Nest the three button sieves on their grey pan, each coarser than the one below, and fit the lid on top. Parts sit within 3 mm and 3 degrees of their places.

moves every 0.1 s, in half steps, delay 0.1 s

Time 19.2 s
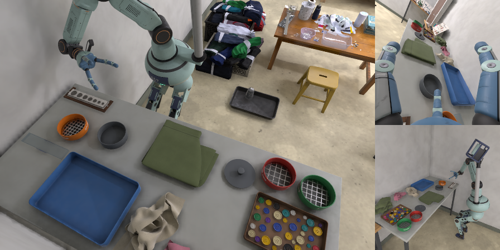C555 R403678451576507435437484424142t500418647i571541647m429541647e411610507

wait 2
R500498500e506504501
Re510508503
Re514512505
Re516514505
Re518518504
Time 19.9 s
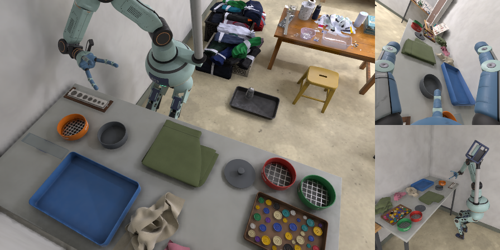C555 R403678451576507435437484424142t500418647i571541647m429541647e413611508

Re519520506
Re521522505
R500498500e521524505
Re521524505
Re520524503
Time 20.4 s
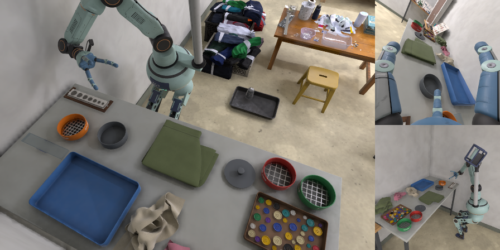C555 R403678451576507435437484424142t500418647i571541647m429541647e418617509

R500500500e517524503
Re513522501
R500500500e510516500
R499502498e504512499
hold
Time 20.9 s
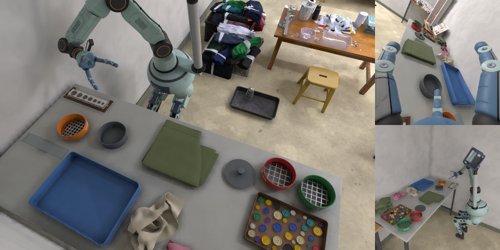C555 R403678451576507435437484424142t500418647i571541647m429541647e423622509

hold
hold
hold
hold
B501502501
B502506503
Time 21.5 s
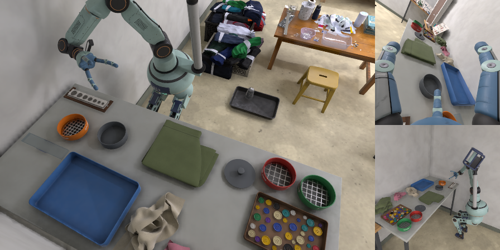C555 R403678451576507435437484424142t500418647i571541647m429541647e423623509

B503510504
B504514505
B506518507
B507521509
R502500499 B508524510
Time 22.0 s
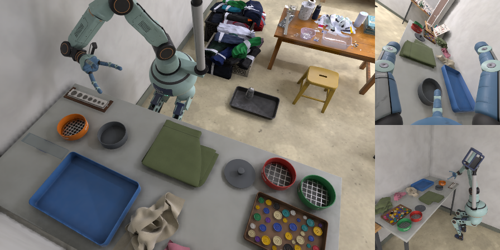C555 R410678444577507437438484423142t500418647i571541647m429541647e428623504

B509527511
B509529512
B510531512
B511534513
B511535514
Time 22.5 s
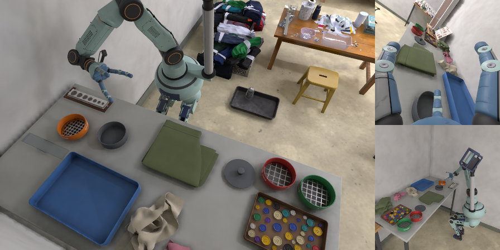C555 R426678431580507440442484420142t500418647i571541647m429541647e441623492

B511537515
B512538516
B512538516
B512538516
B512538515
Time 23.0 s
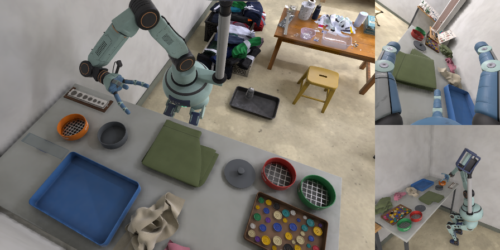C555 R447678414583507445447484417142t500418647i571541647m429541647e458623476

B512537515
B512537515
B511535514
B510533514
B510531513
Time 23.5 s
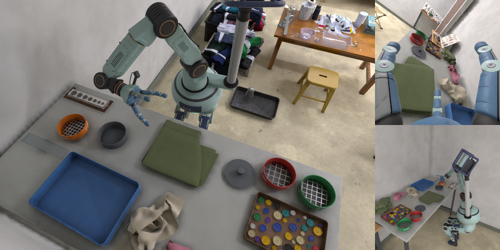C555 R469678399586507450451484414142t500418647i571541647m429541647e477623462

B509529512
B508526510
B508524509
B507520508
B505517507
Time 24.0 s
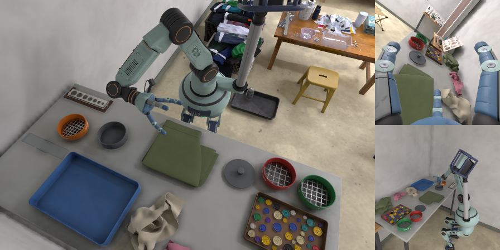C555 R487678388588507454455484412142t500418647i571541647m429541647e494623450

B504513506
B503510504
B502506502
hold
hold
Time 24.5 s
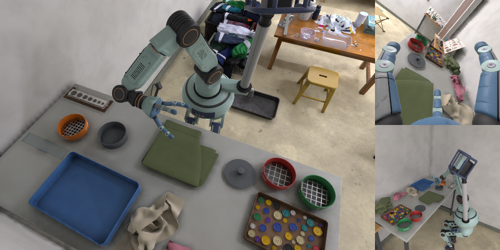C555 R493678385589507455456484411142t500418647i571541647m429541647e498623447

hold
Rt500498499i502501499m498501499
Rt500490495i509505495m491505495
Rt500481488i517510489m483510489
Rt500477483i521512484m479512484
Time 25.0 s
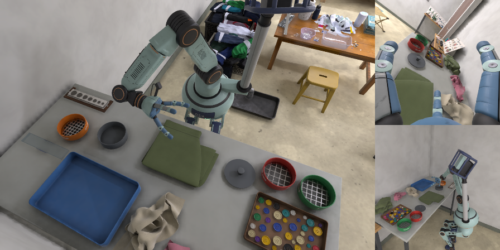C555 R492678386589507455456484411142t500412644i575543644m425543644e498623447

Rt500481485i517510486m483510486
Rt500491491
hold
hold
R497500500t500501501i499500500m501500500
R482504503502500506500t500513511i489493508m511493508
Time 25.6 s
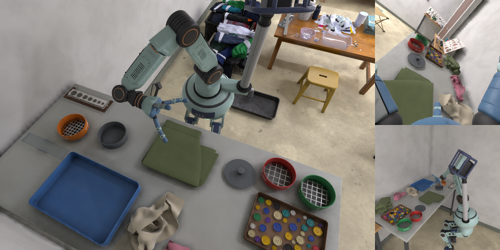C555 R492678386589507455456484411142t500392627i595555629m405555629e498623447

R463508510503502515500i488493509m512493509
R443514514506502523500t500513510i489494508m511494508
R428518517508502529500t500512508i491495507m509495507
R417520518509502533500t500502501i496498503m504498503
R411520520509502536500t500510504i484491508m516491508
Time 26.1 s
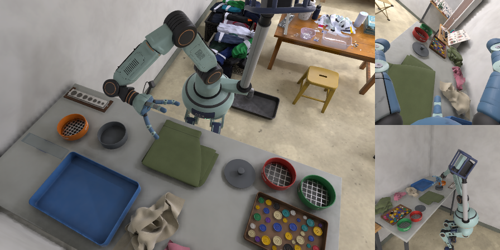C555 R480682388586523454458481411142t500408640i582547639m418547639e495624449

R411520520509502536500t500502501i496497503m504497503
R409522521509504536500t500501501i498499502m502499502
R409522521510504537500t500498501
R409522521510502537500t500501500i496498502m504498502
R411522520510502537500t500515505i479488507m521488507
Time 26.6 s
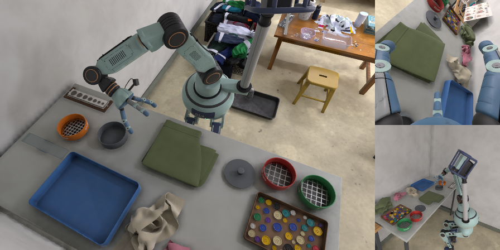C555 R455688394572554456463476410142t500411643i576544644m424544644e487627450

R410524518510502537500t500501501i501500500m499500500
R412522519510502537500i506503498m494503498
R408524520510502537500t500493498
R411524520510502537500
R411524520510500537500
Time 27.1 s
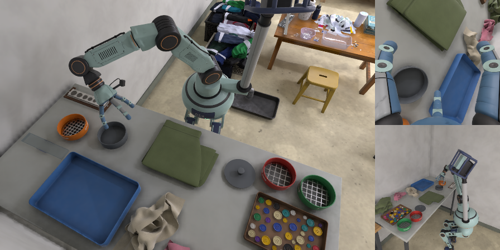C555 R430695400549578461471473408142t500414645i574543645m426543645e480631451

R412522519511500536500
R411524517513502538500
R412526519511502539500
R411526520511502539500
R411526520510502537500
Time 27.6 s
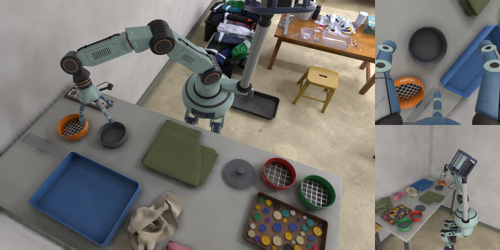C555 R404702406519593470479474406142t500413644i575543644m425543644e475635451

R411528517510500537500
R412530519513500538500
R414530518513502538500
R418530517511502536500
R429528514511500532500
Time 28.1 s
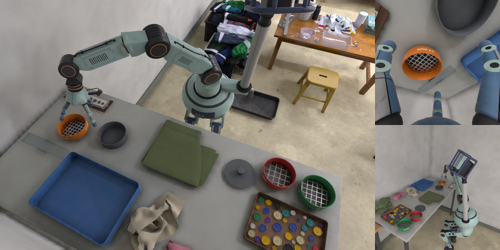C555 R379710412486597480487478403142t500413644i575543644m425543644e470639451

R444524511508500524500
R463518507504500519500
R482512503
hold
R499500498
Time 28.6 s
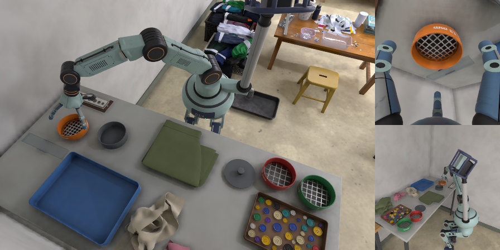C555 R365715415468593485491482402142t500413644i575543644m425543644e467642450

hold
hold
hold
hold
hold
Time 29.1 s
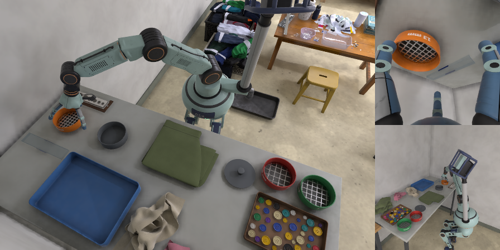C555 R365715415467593486491482402142t500413644i575543644m425543644e467642450

hold
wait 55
R488504511501502502500
R478506524501506502500
R467508533500508500500
R459508539499508498500
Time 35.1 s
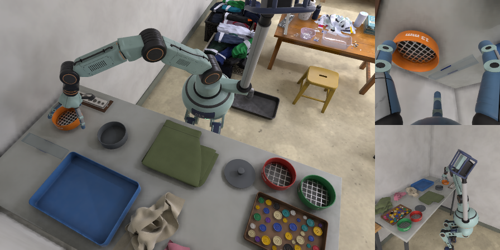C555 R363715418466593487489482402142t500413644i575543644m425543644e466643450

R448514545500510497500
R444520545502510496500
R452534525505506489500
R463548507505502486500
R482556498503500490500
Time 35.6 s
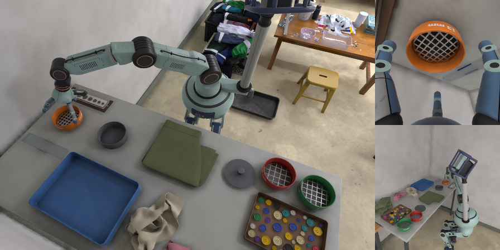C555 R350720428470595491480484403142t500413644i575543644m425543644e453658455

R496550498t500506503i497499501m503499501
R502538499t500510504i492496503m508496503
R500530500t500508502i494497502m506497502
R498518501t500510500i491495501m509495501
R500508500t500506499i495497500m505497500
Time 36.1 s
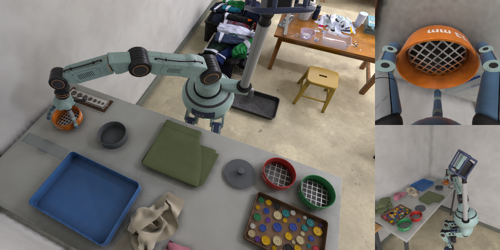C555 R348732428475596492480486403142t500421647i570540646m430540646e448668454

Rt500503499i501500500m504497500
Rt500499501i495497502m504497502
Rt500505503i486492504m512493504
Rt500512505i478487505m518489505
R500496500t500514503i480489504m519490504
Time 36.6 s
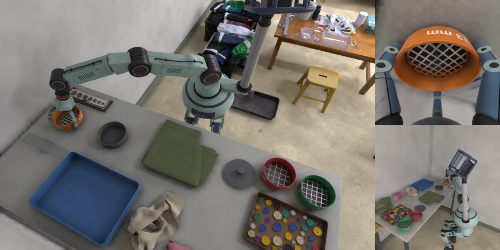C555 R348733428474596492480486403135t500424647i566538647m435537647e448668454

R500482500t500513503
R500462500
R500438500i481489504
R506424498500498500500
R525432490499494506500
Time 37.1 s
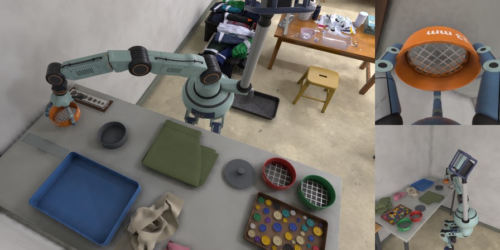C555 R348721428474596492480486403134t500425648i566538647m435537647e448666455

R546446482497492512500
R567460474495490516500
R583474468494490519500
R595486464494488519500
R597494464497488512500
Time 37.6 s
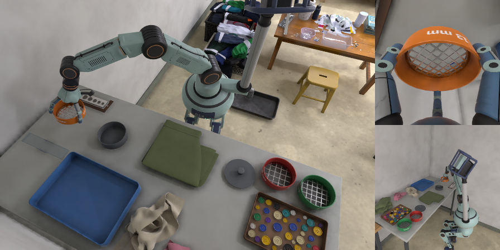C555 R364712421462591485491480402134t500425648i566538647m435537647e467641452

R599498463500488503500
R596502463503488493500
R595502461505486486500
R592504460509486481500
R586508462510488480500
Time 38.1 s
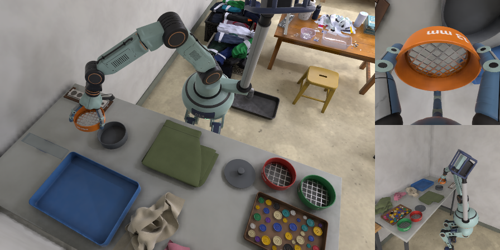C555 R390712410465592481503481402134t500425648i566538647m435537647e488626451

R579512465509490481500
R566512472507490485500
R549510479504492492500
R532508487502496496500
R514504495
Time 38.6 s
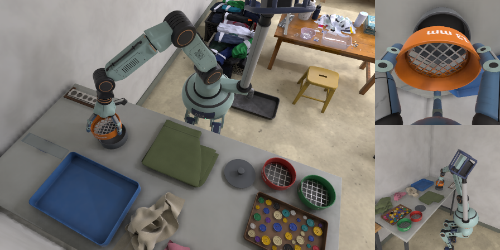C555 R408715402477596485509487401134t500425648i566538647m435537647e495624449

hold
hold
hold
R503510500i481488504m519489504
R506524501
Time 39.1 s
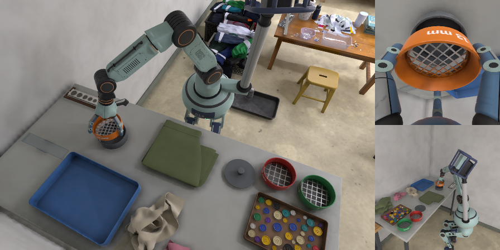C555 R409716402478596485509487401134t500425648i566538647m435537647e495624448

R506530501
R504530502
R503526500
R503522500
R500516500
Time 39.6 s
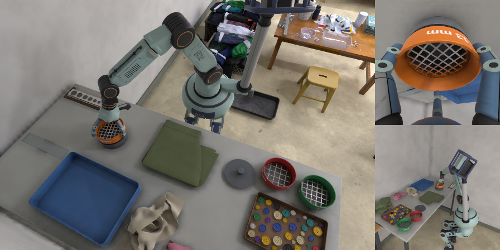C555 R410723402478596485509487401134t500425648i566537647m435537647e494625447

R500512500
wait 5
Rt500506502i490494503m509495503
Rt500499500i500500501m500500501
Rt500498500i502501500m498501500
Rt500496500i503502500m497502500
Rt500491497i508504497m492505497
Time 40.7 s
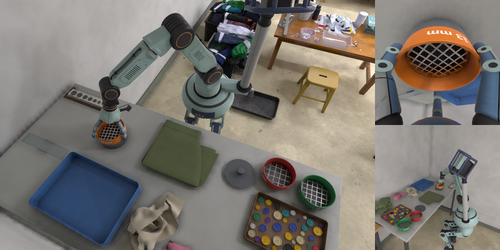C555 R411725402478596485509486401140t500422648i568539647m433538647e493626447

Rt500490496i508505497m492505497
Rt500492496i505503497
Rt500497499
Rm500500499
Rt500501500
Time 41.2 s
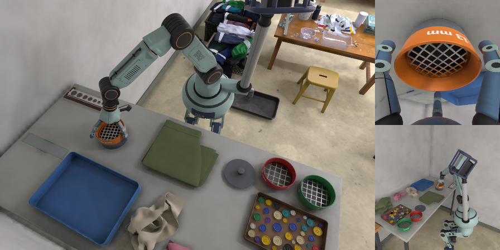C555 R411725402478596485509487401142t500412644i575543644m425543644e493626447

R500496500t500501500
R500478500
R500456500
R506436498500496500500
R520426493498492501500
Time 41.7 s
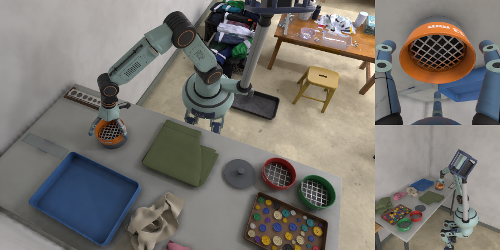C555 R411717402478596485510487401142t500413644i576543643m425543644e496623449

R551440485496486508500
R584458476492480513500
R601480472491480514500
R603494472489480513500
R602500471493478507500
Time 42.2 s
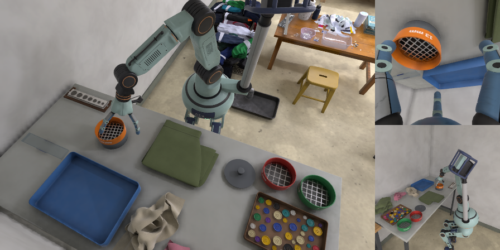C555 R430707396471593475526483405142t500413644i576543643m425543644e512616455

R602502471498480501500
R604504469500480497500
R603504468499478496500
R601502469499478496500
R604502469499478496500
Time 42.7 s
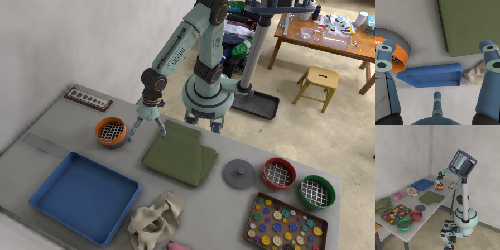C555 R458708388476591468545481412142t500413644i576543643m425543644e525612464

R604504469499478496500
R602504471501478494500
R601502469501478494500
R603502468499478496500
R603504468499478496500
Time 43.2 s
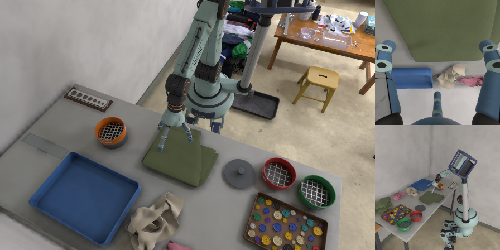C555 R489708378486592464562480425142t500413644i576543643m425543644e528611472

R603504468499478496500
R601504469499478496500
R601504469499478496500
R605504468499478496500
R604504467499478496500
